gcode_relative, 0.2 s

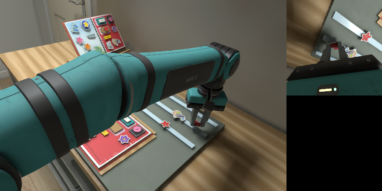R 845 -47 56, 0 0 -100, -62 78 0, 24. Camera 345 -199 492, 64 50 -59, 66 -74 9

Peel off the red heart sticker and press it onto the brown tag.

G91 G1 X-25.5 Y25.9 Z14.5 A0.0 B0.0 C0.0 S0.0
